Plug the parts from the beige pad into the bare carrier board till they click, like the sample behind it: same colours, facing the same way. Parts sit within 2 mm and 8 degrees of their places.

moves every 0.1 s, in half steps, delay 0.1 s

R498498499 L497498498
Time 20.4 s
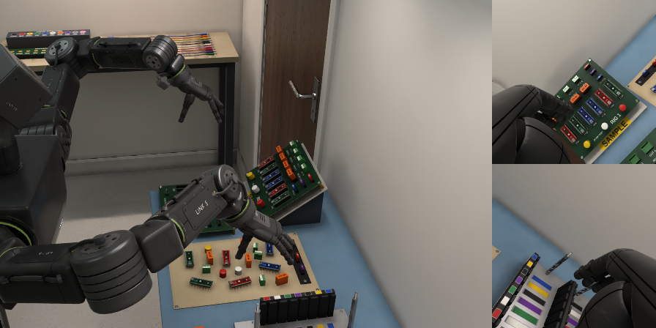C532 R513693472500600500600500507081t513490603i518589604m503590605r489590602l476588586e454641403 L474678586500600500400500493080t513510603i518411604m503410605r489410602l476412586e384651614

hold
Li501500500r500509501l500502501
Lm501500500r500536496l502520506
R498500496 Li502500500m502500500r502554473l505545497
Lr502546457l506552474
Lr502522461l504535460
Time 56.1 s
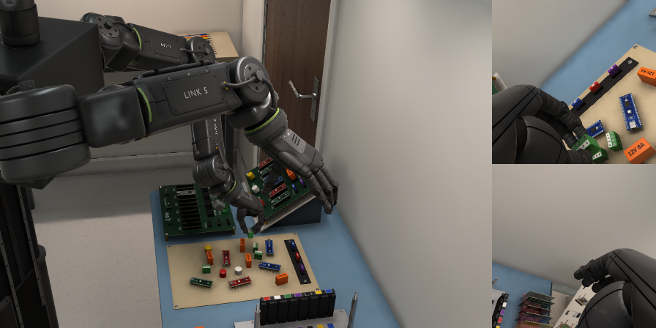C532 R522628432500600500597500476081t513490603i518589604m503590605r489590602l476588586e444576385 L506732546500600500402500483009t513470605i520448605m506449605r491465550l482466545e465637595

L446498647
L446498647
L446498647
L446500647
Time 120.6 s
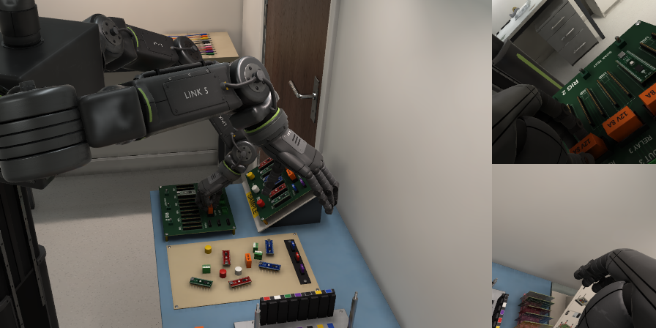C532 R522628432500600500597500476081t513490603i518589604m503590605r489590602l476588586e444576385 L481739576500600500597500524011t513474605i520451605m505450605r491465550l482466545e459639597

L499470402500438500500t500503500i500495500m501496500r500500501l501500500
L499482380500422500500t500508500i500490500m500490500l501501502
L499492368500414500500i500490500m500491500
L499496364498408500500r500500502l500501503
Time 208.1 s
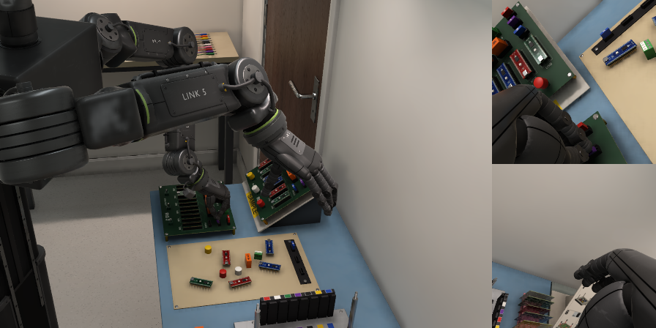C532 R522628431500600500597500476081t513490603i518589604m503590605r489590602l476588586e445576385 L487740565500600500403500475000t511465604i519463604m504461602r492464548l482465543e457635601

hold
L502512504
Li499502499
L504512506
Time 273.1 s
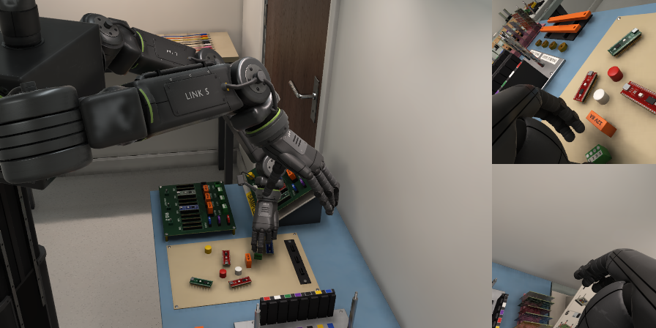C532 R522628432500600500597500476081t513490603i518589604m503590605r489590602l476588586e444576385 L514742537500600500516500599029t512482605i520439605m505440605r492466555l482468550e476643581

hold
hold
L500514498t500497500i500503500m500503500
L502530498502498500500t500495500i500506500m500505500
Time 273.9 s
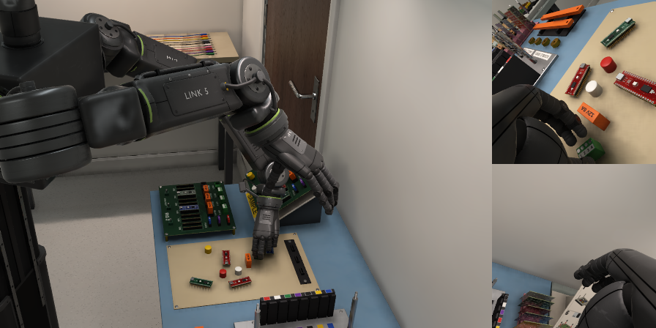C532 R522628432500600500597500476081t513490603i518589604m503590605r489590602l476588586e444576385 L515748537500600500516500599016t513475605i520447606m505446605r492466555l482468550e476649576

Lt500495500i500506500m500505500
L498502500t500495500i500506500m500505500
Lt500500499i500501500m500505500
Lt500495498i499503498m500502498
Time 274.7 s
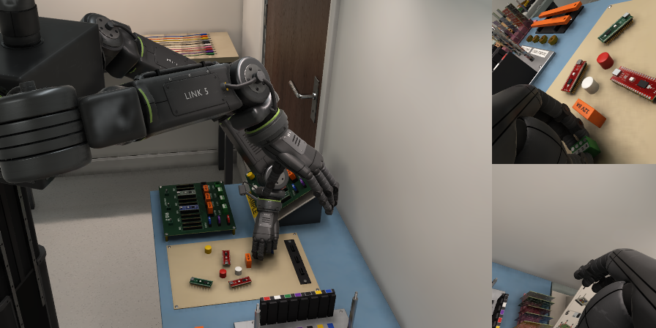C532 R522628432500600500597500476081t513490603i518589604m503590605r489590602l476588586e444576385 L515749537500600500516500599009t513473604i521451606m505451605r492466554l483467548e476649575

L496498500t501493499r500500498l500500498
hold
hold
Lt501493498r500499498l500499499
hold
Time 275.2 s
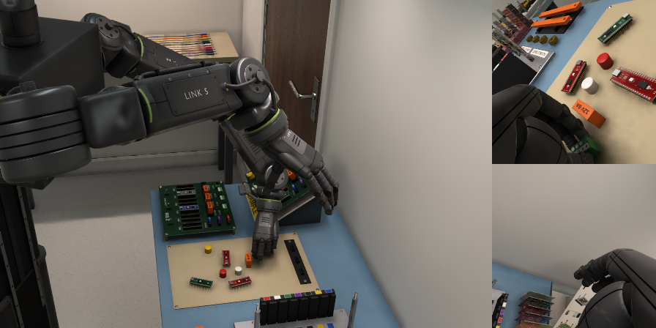C532 R522628432500600500597500476081t513490603i518589604m503590605r489590602l476588586e444576385 L515749537500600500516500599009t513472605i520451606m505451605r492466550l482466546e476649575

hold
L496478500
L496456502502498500500
L493430516510488499500
L484416531520472497500
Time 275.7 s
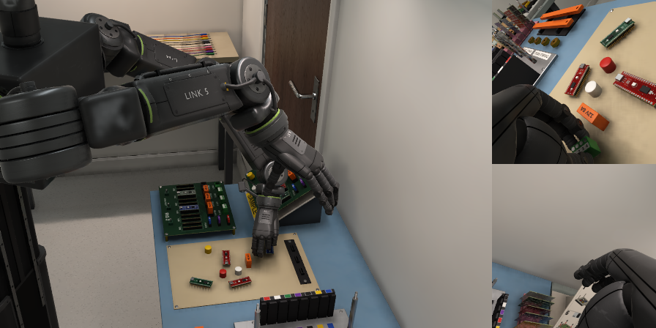C532 R522628432500600500597500476081t513490603i518589604m503590605r489590602l476588586e444576385 L514744537500600502515498599009t513472605i520451606m505451605r492466550l482466545e476645580

L473422561526446499500
L459436588528424502500
L452458610524408503500
L447476621518402505500e448434565
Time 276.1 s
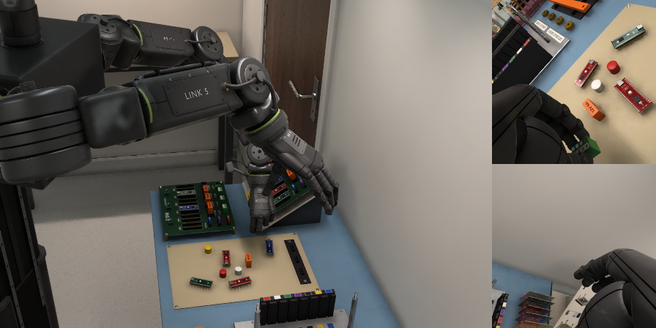C532 R522628432500600500597500476081t513490603i518589604m503590605r489590602l476588586e444576385 L510733551497598518480482596009t513472605i520451606m505451605r492466550l482466545e471629594

L445488625512398507500e432456562
L445496627506398506500e419474560
L447498629502398502500e411482555
L447498629500400498500
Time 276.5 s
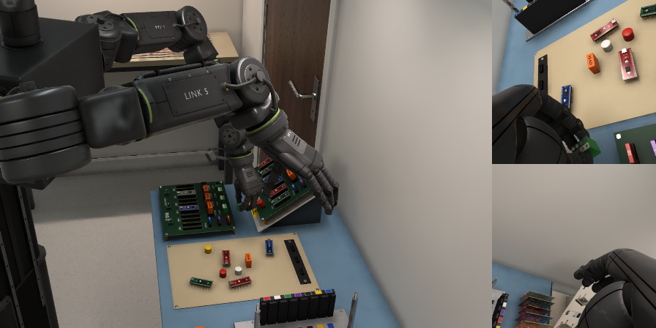C532 R522628432500600500597500476081t513490603i518589604m503590605r489590602l476588586e444576385 L501732571484597517433476570009t513472605i520451606m505451605r492466550l482466545e459623604

L451496618498412496500
L458496600496424492500
L465496588497434490500
L468498580497440488500
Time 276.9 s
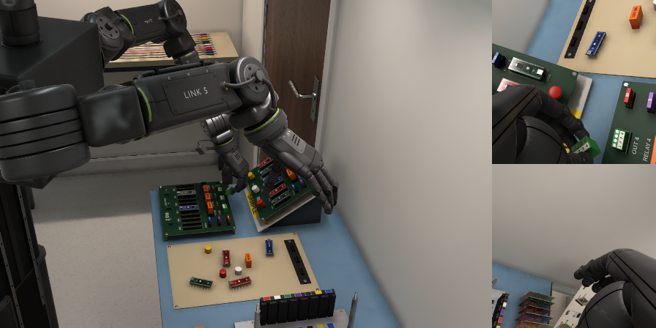C532 R522628432500600500597500476081t513490603i518589604m503590605r489590602l476588586e444576385 L494732588481598507408480533009t513472605i520451606m505451605r492466550l482466545e447620609

L468498576497444488500
L468500570497446486500
L468500568497446484500
L466512570499448478500
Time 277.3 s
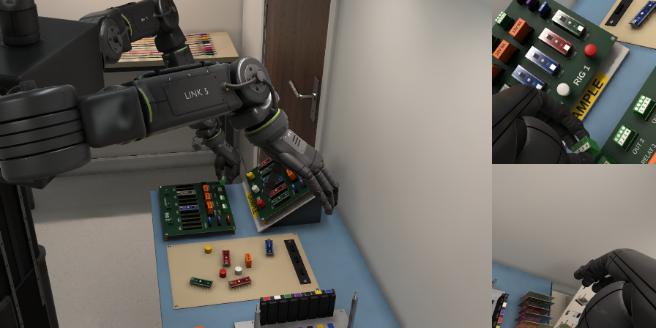C532 R522628432500600500597500476081t513490603i518589604m503590605r489590602l476588586e444576385 L489732601486599501401486504009t513472605i520451606m505451605r492466550l482466545e444617611

L466526572502452472500
L471538556501466476500
L480546533501480484500e492552494
L489536513e490544495
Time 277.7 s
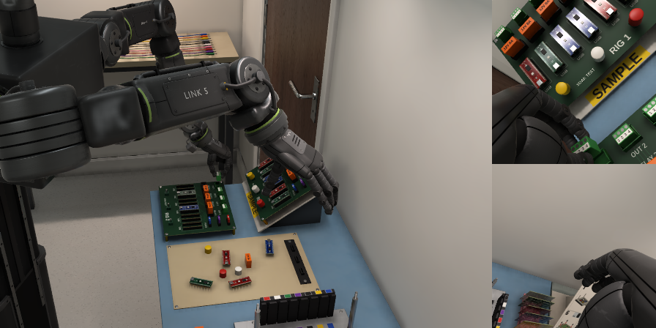C532 R522628432500600500597500476081t513490603i518589604m503590605r489590602l476588586e444576385 L486737610499600500402499483009t513472605i520451606m505451605r492466550l482466545e443622610

L494522504
hold
hold
hold
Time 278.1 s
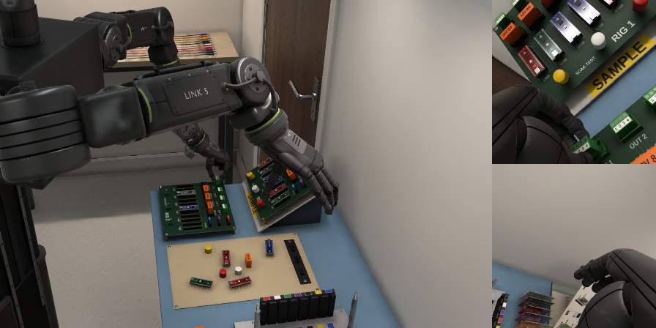C532 R522628432500600500597500476081t513490603i518589604m503590605r489590602l476588586e444576385 L485740611500600500402500481009t513472605i520451606m505451605r492466550l482466545e442625610

hold
L500500498500496500500
L500504496500492500500
L500506496500492500500
L500510498
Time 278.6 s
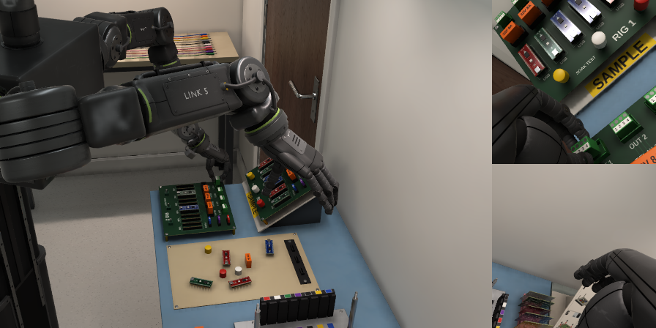C532 R522628432500600500597500476081t513490603i518589604m503590605r489590602l476588586e444576385 L485741611500600500402500479009t513472605i520451606m505451605r492466550l482466545e442626610

hold
L498504500500498498500
hold
hold
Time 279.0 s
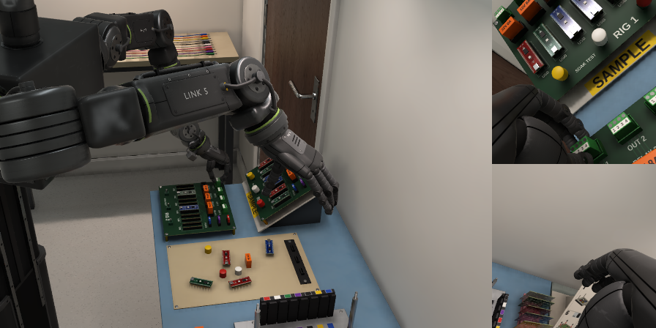C532 R522628432500600500597500476081t513490603i518589604m503590605r489590602l476588586e444576385 L486742611500600500403500477009t513472605i520452606m505451605r492466550l482466545e442627609

L498500498500500500500
hold
hold
hold
L496502498t503486496i498507498m499506498
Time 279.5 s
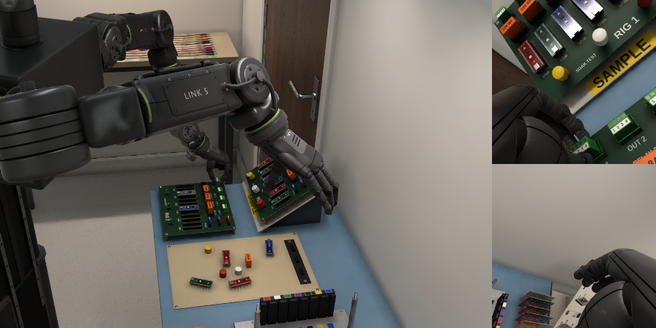C532 R522628432500600500597500476081t513490603i518589604m503590605r489590602l476588586e445576385 L486742611500600500403500477009t512473605i520452606m505451605r492466550l482466545e442627609

L496506498t504478491i498511495m499510495
L496510498t504473488i497514494m499512494r499499499l500500499
L498514498r499499498l500500498
L498518498
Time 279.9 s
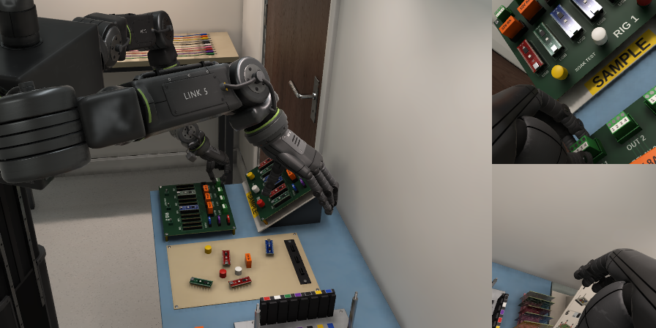C532 R522628432500600500597500476081t513490603i518589604m503590605r489590602l476588586e444576385 L485743611500600500403500477007t513471604i520452605m505451605r491465549l482466545e442628609

L498522498r500499498l500499498
L498526498
L498528498
L498524500
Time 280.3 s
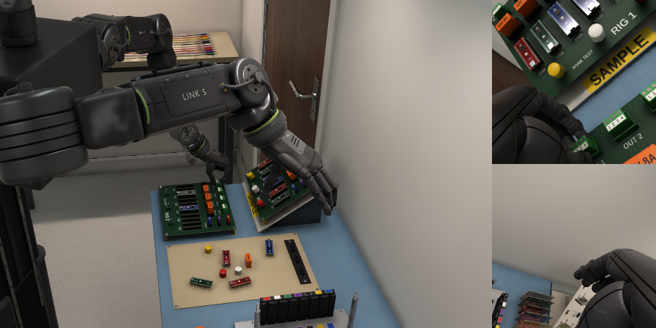C532 R522628431500600500597500476081t513490603i518589604m503590605r489590602l476588586e445576385 L486744611501600501403501477006t512472604i519453605m505453603r492464547l482465543e441630609

L496524500
hold
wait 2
L496512500t502479492i498510496m500507498
L496504500t502483495i499508498m500505499
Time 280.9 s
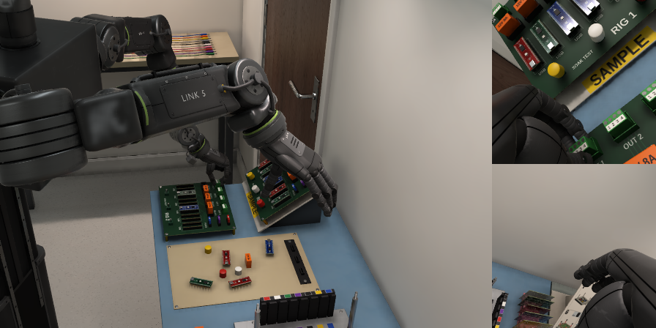C532 R522628431500600500597500476081t513490603i518589604m503590605r489590602l476588586e445576385 L486744611501600501403501477006t512472604i519453605m505453603r492464547l482465543e441630609

L496502500t501487496i499506498m500504499
L496500500t501490497i499505498m500503499
L496496498t501491498m500502500
L496492498t501492498i500504499r500500501l500501501
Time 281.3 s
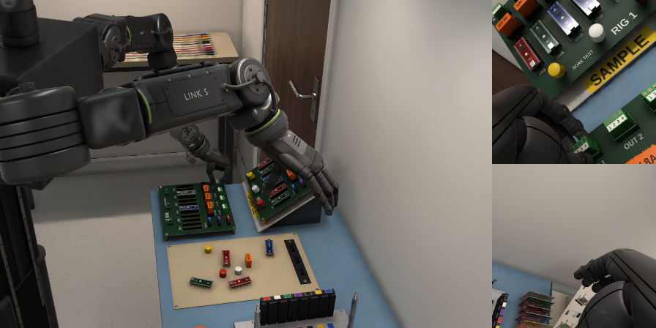C532 R522628432500600500597500476081t513490603i518589604m503590605r489590602l476588586e445576385 L486744611500600500403500477008t513473604i520452605m505452604r492464547l482465543e442629609

Lt501493498i500504499m500502500
Lt501494498r500501502l501501502
L498494498t500495499i499504499r500501502
Lr500501502l501501502
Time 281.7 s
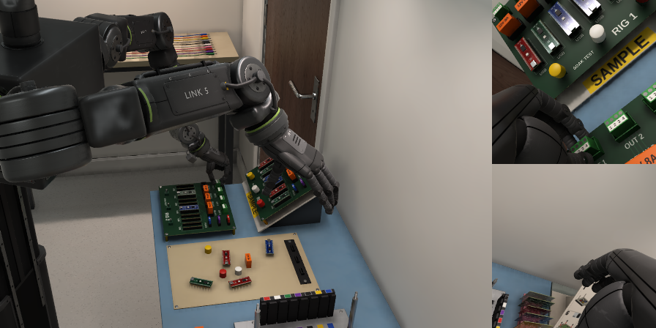C532 R522628432500600500597500476081t513490603i518589604m503590605r489590602l476588586e444576385 L485743611500600500403500477009t513473605i520451606m505451605r492465549l482466544e442629609

Lt500495499r500500502
Ll500500502
L498484496t500498499i500502499m500501499l500500501
L499464490t501500500i501500500m500499500r500500499l500500499
L506450466t500501500i500499500l500500499
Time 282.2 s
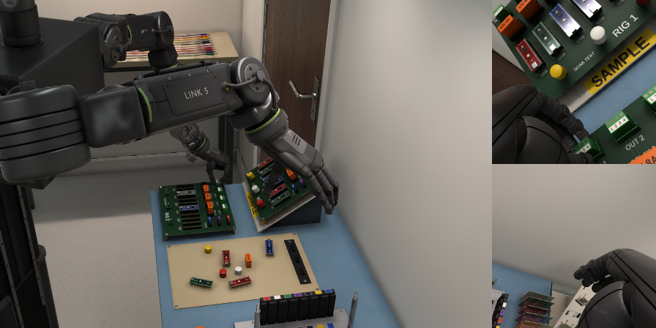C532 R522628432500600500597500476081t513490603i518589604m503590605r489590602l476588586e444576385 L486741610500600500403500477010t513473605i521451606m505451605r492465551l482466546e442627610

L516450433500502500500t500502500i500498500m500498500
L526464397t500506500i499492500m500494500r500500502l500500501
L533480376500504500500t500510500i499488500m500489500r500500502l500500502
L535490364t500507500l500500503
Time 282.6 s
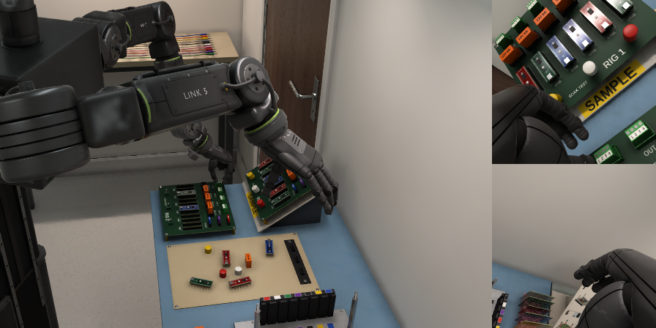C532 R522628432500600500597500476081t513490603i518589604m503590605r489590602l476588586e444576385 L489735597500600500403501477021t513478605i520445606m505445605r492465551l482466546e443623610

L536496360500504500500i500494499r500500502
L536498358500504500500
L536498356r500500502l500500501e526566471
L536498356498504500500
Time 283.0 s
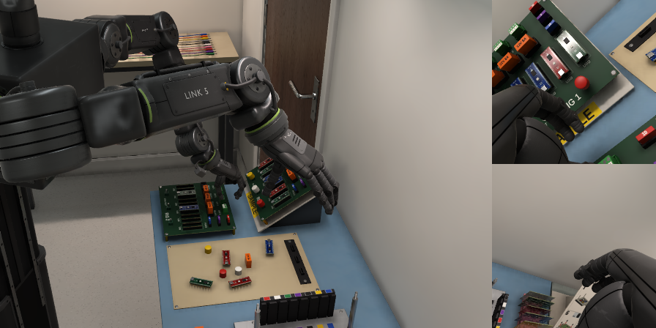C532 R522628432500600500597500476081t513490603i518589604m503590605r489590602l476588586e444576385 L496735575500600501402501479031t513482605i520439605m505439605r492465553l482466548e445632607

L538498356498504500500
L538500356500506500500r500500501l501500501
L538500356
L536506362500504500500r500501501
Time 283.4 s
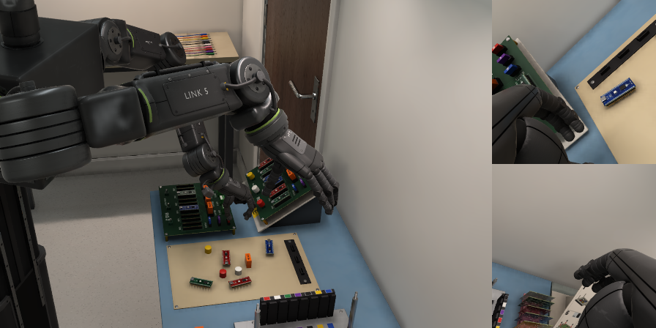C532 R522628432500600500597500476081t513490603i518589604m503590605r489590602l476588586e444576385 L502735552500600500402500481031t513482605i520439605m505439605r492465554l482467549e450644600

L531512374500504500500l500501501
L526522397
L518530425500504500500e525550443
L511530453
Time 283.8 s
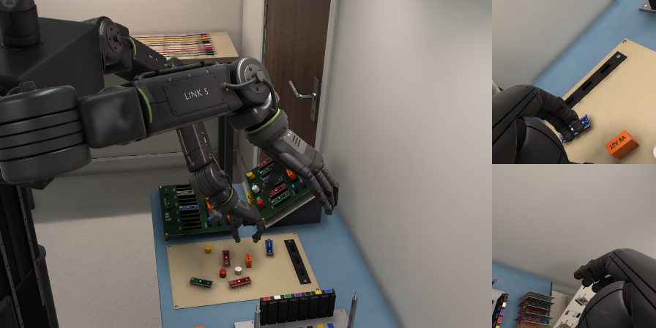C532 R522628432500600500597500476081t513490603i518589604m503590605r489590602l476588586e444576385 L507738535500600501401500483031t513482605i520439605m505439605r492466555l482467550e454654591

hold
hold
hold
hold
